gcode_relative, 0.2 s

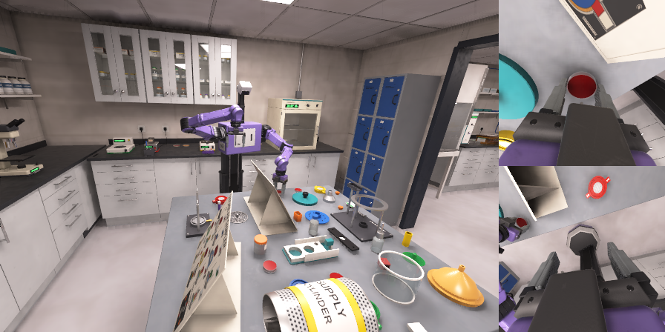R 421 -241 343, 0 0 -100, -39 -92 0, 94. L 579 25 30, 0 0 -100, -94 -34 0, 55. Base. Camera 1594 -858 646, -81 50 -32, 52 85 4

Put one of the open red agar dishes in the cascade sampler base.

T2 G91 G1 X-8.4 Y8.9 Z39.9 A0.0 B0.0 C1.5 S51.0
